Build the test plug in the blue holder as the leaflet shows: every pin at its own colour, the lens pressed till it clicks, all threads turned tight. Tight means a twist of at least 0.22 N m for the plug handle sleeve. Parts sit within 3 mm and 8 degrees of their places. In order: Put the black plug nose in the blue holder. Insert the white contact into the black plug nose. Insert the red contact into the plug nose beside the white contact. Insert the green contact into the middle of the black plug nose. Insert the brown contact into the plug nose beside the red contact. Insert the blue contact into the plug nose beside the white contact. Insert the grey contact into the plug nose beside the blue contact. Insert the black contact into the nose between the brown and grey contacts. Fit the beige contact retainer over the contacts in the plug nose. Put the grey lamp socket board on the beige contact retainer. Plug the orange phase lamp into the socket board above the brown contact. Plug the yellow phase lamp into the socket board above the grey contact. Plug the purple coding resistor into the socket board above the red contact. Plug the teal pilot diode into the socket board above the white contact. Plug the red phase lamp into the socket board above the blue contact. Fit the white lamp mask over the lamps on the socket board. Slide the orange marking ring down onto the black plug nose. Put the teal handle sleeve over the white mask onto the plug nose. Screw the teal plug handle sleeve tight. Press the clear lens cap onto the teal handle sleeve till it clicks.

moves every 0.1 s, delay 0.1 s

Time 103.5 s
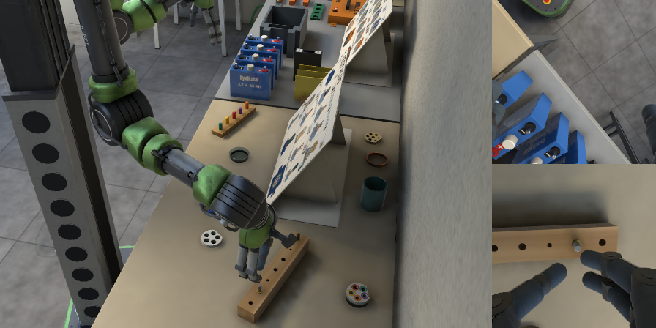C539 R510714424500600491452492413013t500484645i512515647m488515646e441654475 L470689646500600500444500583126t500575645i512426647m488426647e411653583

hold
hold
hold
R499508501
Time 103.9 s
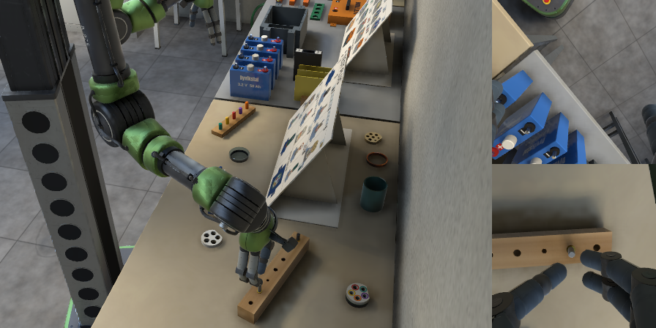C539 R510714422501599490451492413013t500484645i512515647m488515646e441654474 L470689646500600500444500583126t500575645i512426647m488426647e411653583

R499517501
R499523501
R499523500
R499516500
